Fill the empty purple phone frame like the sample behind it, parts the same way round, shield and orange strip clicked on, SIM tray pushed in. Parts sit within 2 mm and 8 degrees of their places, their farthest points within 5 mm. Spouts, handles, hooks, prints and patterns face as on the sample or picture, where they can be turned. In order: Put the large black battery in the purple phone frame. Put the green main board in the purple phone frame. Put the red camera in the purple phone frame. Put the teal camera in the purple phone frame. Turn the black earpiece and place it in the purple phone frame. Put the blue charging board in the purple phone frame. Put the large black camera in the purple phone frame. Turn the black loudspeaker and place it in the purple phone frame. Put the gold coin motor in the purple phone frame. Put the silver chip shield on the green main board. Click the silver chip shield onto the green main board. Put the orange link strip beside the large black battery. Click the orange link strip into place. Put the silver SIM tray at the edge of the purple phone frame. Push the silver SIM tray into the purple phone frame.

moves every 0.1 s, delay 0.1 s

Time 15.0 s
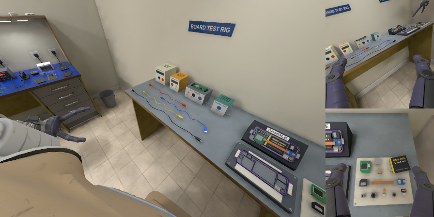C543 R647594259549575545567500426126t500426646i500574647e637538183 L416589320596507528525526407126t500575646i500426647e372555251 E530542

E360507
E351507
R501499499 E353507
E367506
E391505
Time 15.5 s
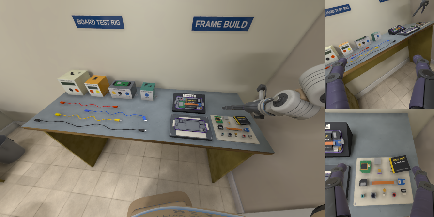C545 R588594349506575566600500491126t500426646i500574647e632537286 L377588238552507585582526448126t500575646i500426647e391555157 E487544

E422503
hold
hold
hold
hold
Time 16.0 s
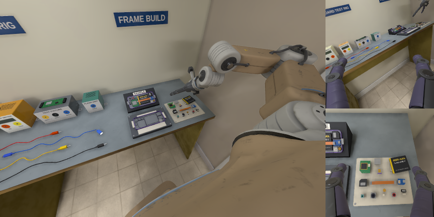C546 R532593374479575563595500532126t500426646i500574647e598537333 L384588186513507599596526486126t500575646i500426647e429554118 E463545

hold
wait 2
R502496500500499500500t500508500i500492500
R503493502499497500500t500512500i500488500
R508491507499496500500t500511500i500489500
R513492512498496499500t500508499i500490499
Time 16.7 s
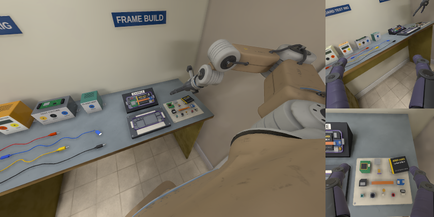C546 R532592374477575562594500534116t500433646i500566647e599536333 L384588186512507599596526486126t500575646i500426647e430554118 E463545

R517498516498496499500t500506500i500489500
R521504520498496500500t500505500i500489500
R522512520498496500500t500506500i500490500
R521518519498496499500t500507500i500496500
R517523516499495499500t500508500i500497500
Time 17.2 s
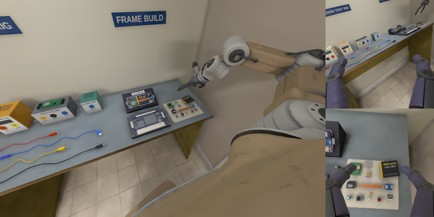C546 R541593383474578557591500541088t500445646i500550647e608538325 L384588186513507599596526486126t500575646i500426647e430554118 E463545

R513527512499495499500t500499500i500495500
R510528508499496499500t500508500i500479498
R507529505498496499500t500502500i500499500
R504524503498496500500t500503500i500501500
R502519501499496500500i500510501
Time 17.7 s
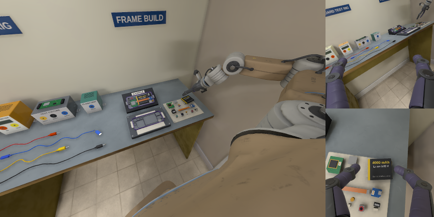C546 R547609390471580552587500549066t500454646i500536646e610541323 L384588186513507599596526486126t500575646i500426647e430554118 E463545

R501513500499496499500
R501509499499497499500i500504500
hold
hold
hold
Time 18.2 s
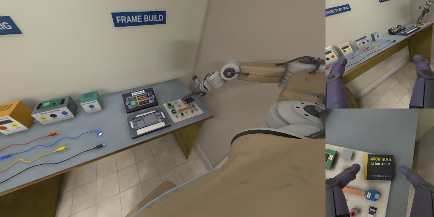C546 R548616390469582549584500554076t500453646i500546647e610542323 L384588186512507599596526486126t500575646i500426647e430554117 E463545

hold
R500499500
hold
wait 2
R500500499
R499501500
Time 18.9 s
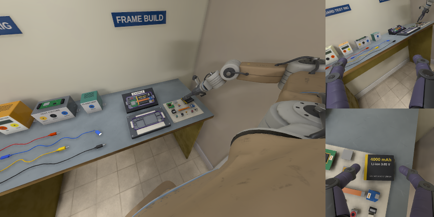C546 R547616390469582549585500553077t500453646i500546647e610542323 L384588186512507599596526486126t500575646i500426647e430554117 E463545

R499504501
R499506501
R499506501
R499506502
R499504501
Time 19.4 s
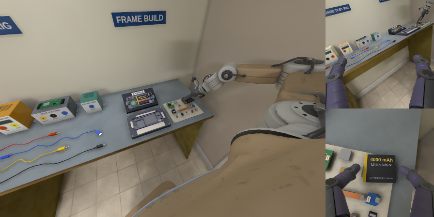C546 R547619391469582549585500553077t500453646i500546647e609543324 L384588186512507599596526486126t500575646i500426647e430554117 E463545

R500503500
hold
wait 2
Rt500505500i500496500
hold
Rt500504500i500496500
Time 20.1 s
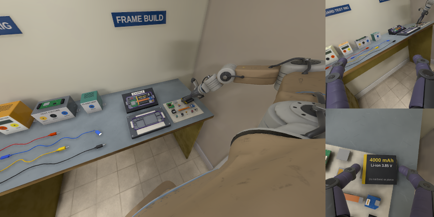C546 R546621392469582549585500553075t500454646i500546647e608543325 L384588186512507599596526486126t500575646i500426647e430554117 E463545

Rt500504500i500495500
Rt500504500i500495500
Rt500505500i500495500
Rt500505500i500495500
Rt500505500i500495500
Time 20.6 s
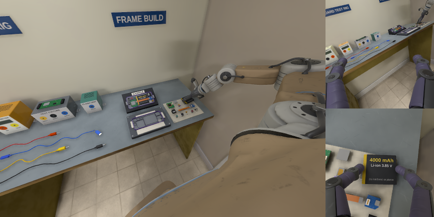C546 R546621392469582549585500553060t500462646i500539647e608543325 L384588186512507599596526486126t500575646i500426647e430554117 E463545

Rt500505500i500495500
Rt500505500i500495500
Rt500506500i500495500
Rt500502499i500497499
Rt500505498i500492498
Rt500509498i500487497
Rt500510498i500485497
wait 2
R500496500
R500493499
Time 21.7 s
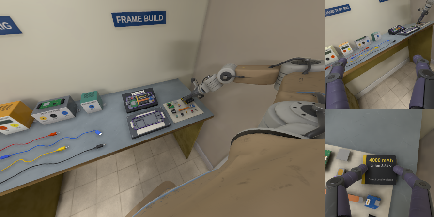C546 R546621392469582549585500553051t500467646i500535647e608543325 L384588186512507599596526486126t500575646i500426647e430554117 E463545

R499491498
R497490497500501500500
R491488493500502500500
R484488488500502500500
R477488483500503500500e491497509
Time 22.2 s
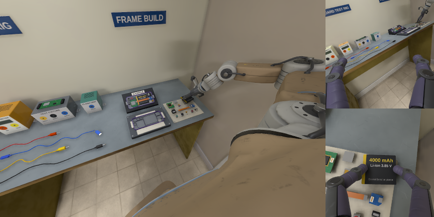C546 R544616390470582549585500552051t500467646i500535647e608542325 L384588186512507599596526486126t500575646i500426647e430554117 E463545

R471489478500503500500e485495513
R465491473500502500500
R461493470500503500500
R458494469500503500500
R458495469500502500500
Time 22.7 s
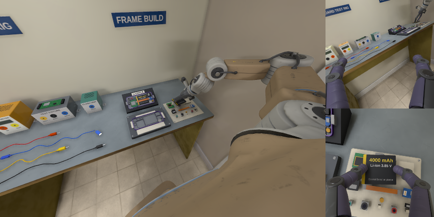C546 R527612377473582551588500548051t500467646i500535647e598541333 L384588186512507599596526486126t500575646i500426647e430554118 E463545

R458497469499503500500e444492525
R458498469499503500500e435484521 Le500500500
R458499468500503500500e427476514
R460500469500503500500e423472505 Le500503500
R463500472500503501500e428472495
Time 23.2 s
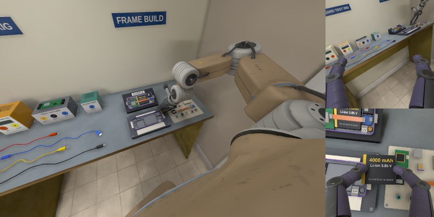C546 R504612360475582552590500544051t500467646i500535647e566536344 L384590186512507599596525486126t500575646i500426647e429554118 E463546

R470502475499503500500e437478488
R474501479499503500500e449483486
R480504484499503500500e460490486
R487504490500502500500e472495489
R494504494500501500500e483499493
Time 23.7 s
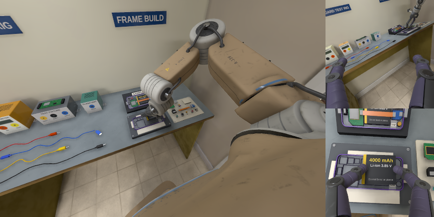C546 R487612348478582553592500539051t500467646i500535647e534523339 L384588186512507599596526486126t500575646i500426647e430555118 E463545

R498505497e492501497
R500505499e496504499
R501504500e498504500
R502502500
R502500499
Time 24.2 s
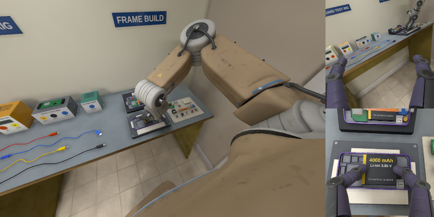C546 R485616347479582554593500538051t500467646i500535647e529524337 L384588186512507599596526486126t500575646i500426647e430555118 E463545

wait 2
R501499500
hold
R502500500
R502501500
R503504499501501501500
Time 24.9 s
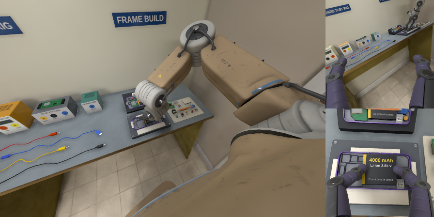C546 R485616347478582554593500538051t500467646i500535647e529525337 L384588186512507599596526486126t500575646i500426647e430555118 E463545

R503505499
R502504499
R501503500
hold
hold
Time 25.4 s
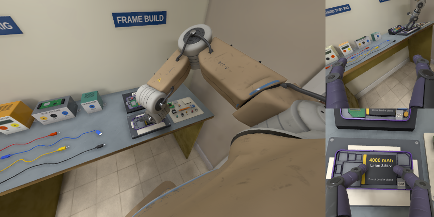C546 R486619347478581554593500537051t500467646i500535647e528527337 L384588186512507599596526486126t500575646i500426647e430555118 E463545

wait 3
R502499500
hold
R502499500
hold
hold
Rt500509498i500487497
Rt500503499i500494499
Rt500496500i500502500
Rt500493500i500505500
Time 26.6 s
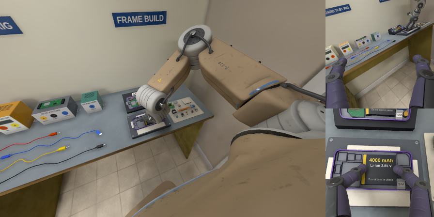C546 R486619347478581554593500537051t500467646i500534647e528527337 L384588186512507599596526486126t500575646i500426647e430555118 E463545

Rt500493500i500506500
Rt500496500i500504500
Rt500499500
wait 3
R501495500
R501491500
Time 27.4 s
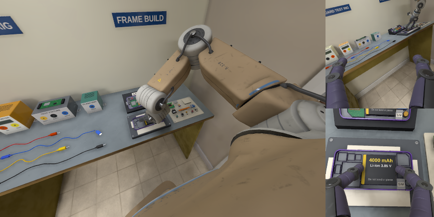C546 R486619347478581554593500537063t500460646i500539647e528527337 L384588186512507599596526486126t500575646i500426647e430555118 E463545

R502489500e501489498
R502491499e498488496
R501494500
hold
hold
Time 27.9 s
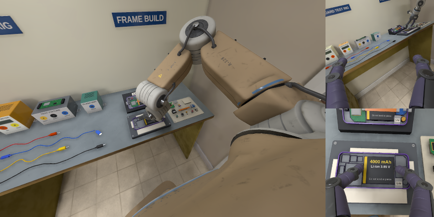C546 R486615347478581554593500537063t500460646i500539647e529522337 L384588186512507599596526486126t500575646i500426647e430555118 E463545

hold
Rt500498501i500502501
Rt500490503i500510502
Rt500478503i500522502
Rt500474500i500528500
Rt500480498i500524498
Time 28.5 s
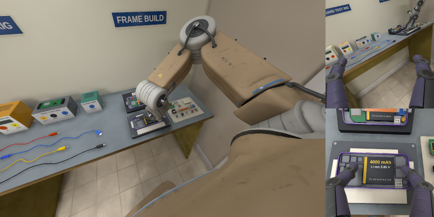C546 R486615347478581554593500537096t500443649i500555649e529522337 L384588186512507599596526486126t500575646i500426647e430555118 E463545

Rt500487497
Rt500492498
hold
Rt500499499
R501498499t500513500i500488499
